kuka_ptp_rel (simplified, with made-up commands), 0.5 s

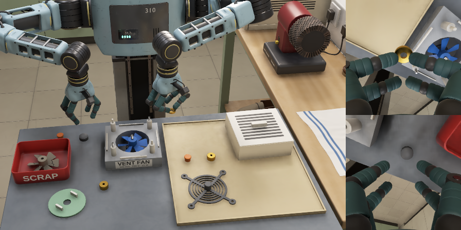R joints 103 62 -103 128 -83 88 -51, 357 -210 93, -8 -3 -100, 44 -90 0, 38, tips 19 -27 131, 19 27 131, -19 27 131, -19 -27 131. L joints 115 26 -109 105 -70 78 12, 424 56 136, 0 1 -100, 49 -87 -1, 11, tips 19 14 109, 19 -14 109, -19 -10 106, -19 11 107. Torso joints 683. Base. Camera 1542 -83 977, -79 11 -61, 13 99 0

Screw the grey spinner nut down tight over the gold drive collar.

R: PTP_REL {A1 -0.95, A2 0.28, A3 -4.80, A4 0.13, A5 -4.02, A6 -4.03, A7 -0.14}
R: GRIP(37.7)
L: PTP_REL {A1 -4.48, A2 -20.10, A3 0.51, A4 -17.11, A5 1.20, A6 -1.77, A7 3.01}
L: GRIP(0.0)
L: SET_index({index_x -1.0, index_y -0.5, index_z 0.2})
